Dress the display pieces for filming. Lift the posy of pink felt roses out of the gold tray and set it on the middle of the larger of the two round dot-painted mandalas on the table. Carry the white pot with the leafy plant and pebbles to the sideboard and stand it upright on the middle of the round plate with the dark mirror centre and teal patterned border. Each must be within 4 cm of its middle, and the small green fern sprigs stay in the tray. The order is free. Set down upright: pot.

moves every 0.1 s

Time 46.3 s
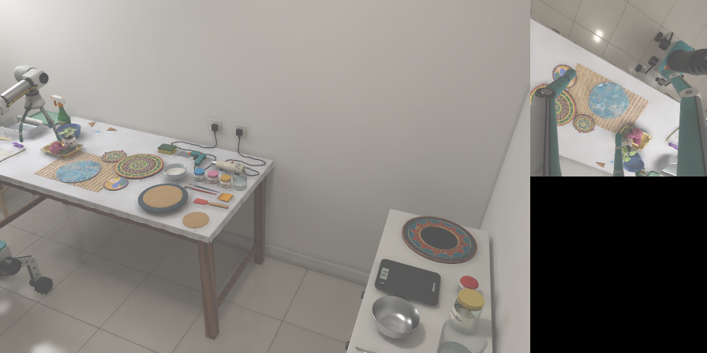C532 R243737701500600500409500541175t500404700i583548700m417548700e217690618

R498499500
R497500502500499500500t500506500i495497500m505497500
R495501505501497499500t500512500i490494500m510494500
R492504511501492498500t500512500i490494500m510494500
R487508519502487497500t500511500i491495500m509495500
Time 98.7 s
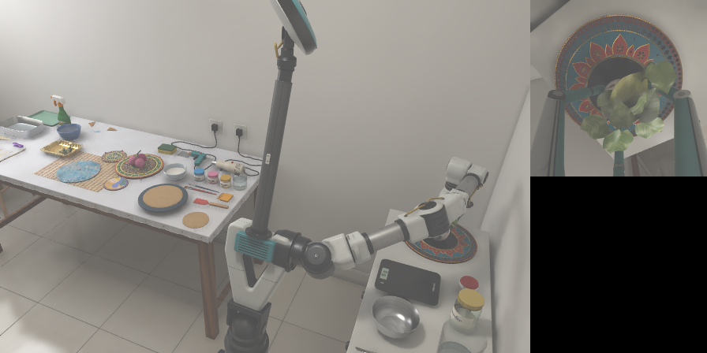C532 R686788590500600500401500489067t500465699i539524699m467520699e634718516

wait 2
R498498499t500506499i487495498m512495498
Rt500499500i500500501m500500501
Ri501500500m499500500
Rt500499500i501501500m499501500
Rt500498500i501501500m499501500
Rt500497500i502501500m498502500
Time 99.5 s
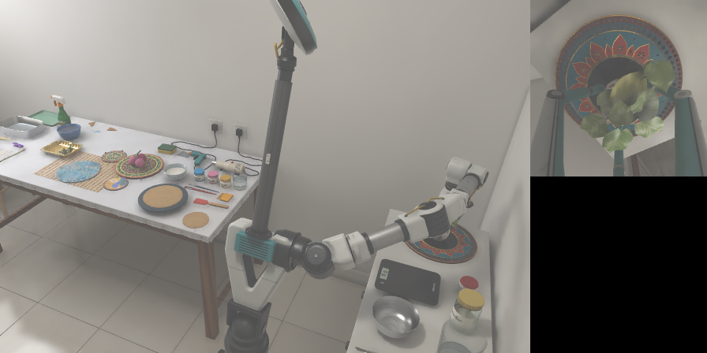C532 R686787590500600500401500489071t500463699i541525699m465521700e634718516

Rt500489500i507503500m493504500
Rt500484500i511506500m489506500
Rt500486500i510505500m489505500
Ri504502500
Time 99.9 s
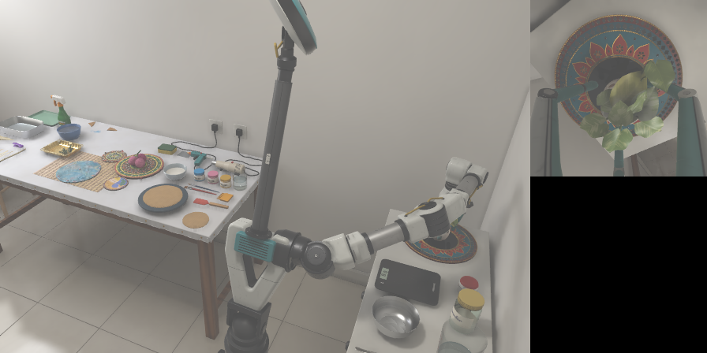C532 R686787590500600500401500489099t500446699i551530700m454527700e634718516

Ri500499500
Ri497498500
Ri497498500
hold
R498495499
R498490498
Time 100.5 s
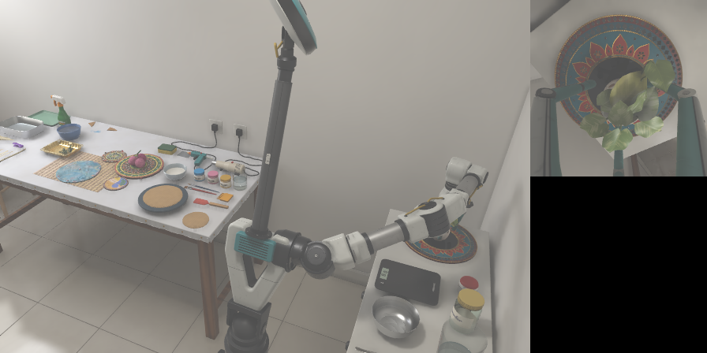C532 R686787590500600499401500489100t500444699i550529700m452528700e634718516

R498483498
R498477499
R498468499
R498456499
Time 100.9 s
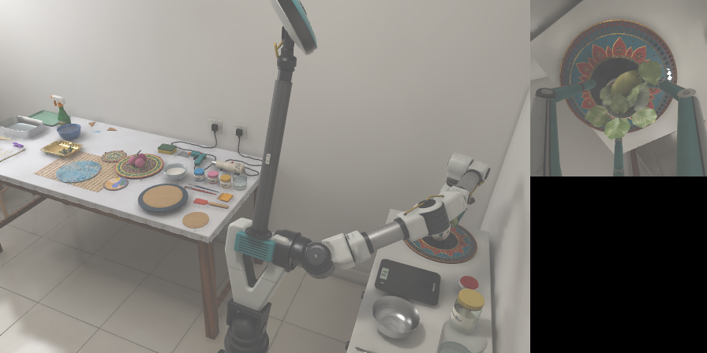C532 R686783590500600500401500489100t500444699i549529700m452528700e633715516

R498444499
R498436499
R493436498
R484441497
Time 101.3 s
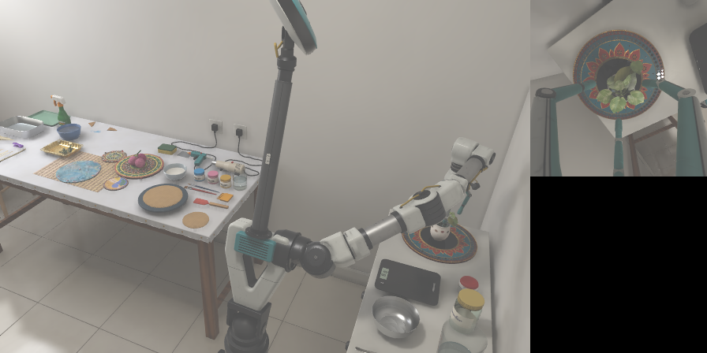C532 R687766590500600500401500489100t500444699i549529700m451528700e630709521

R474452494
R465465493e497488484
R465478492e500492480
R470487494
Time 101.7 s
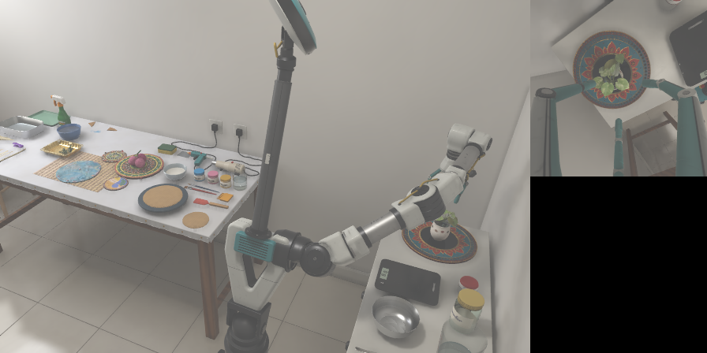C532 R678752588500600500401500489100t500444699i549529700m451528700e628703517

R480492496
R488495497
hold
hold
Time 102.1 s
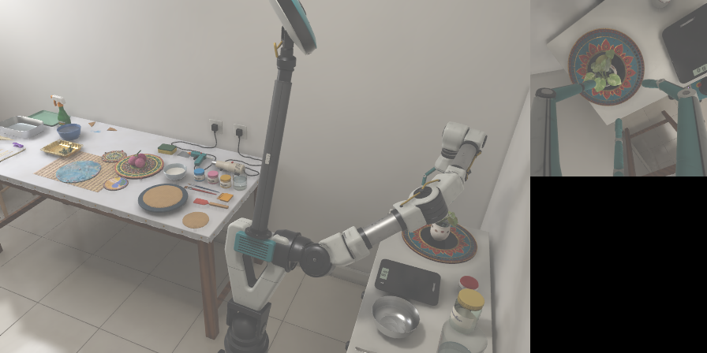C532 R673750587500600500401500489100t500444699i549529700m451528700e627702513

hold
hold
hold
hold
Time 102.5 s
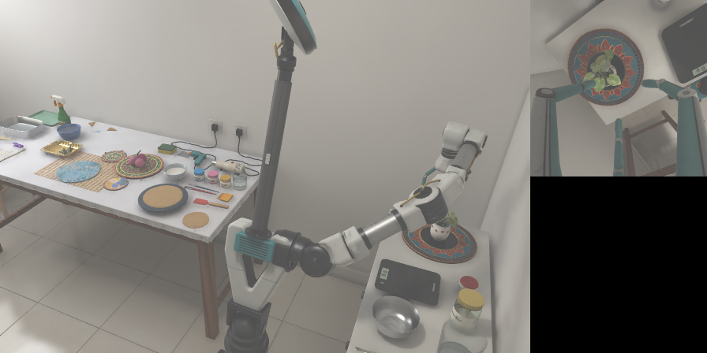C532 R673750587500600500401500489100t500444699i549529700m451528700e627702513

hold
hold
hold
hold
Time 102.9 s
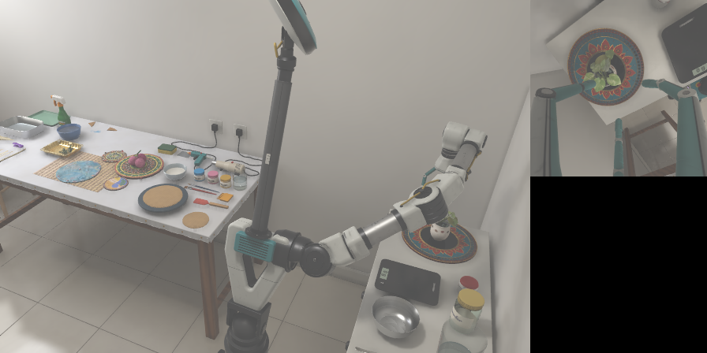C532 R673750587500600499401500489100t500444699i549529700m451528700e627702513

done
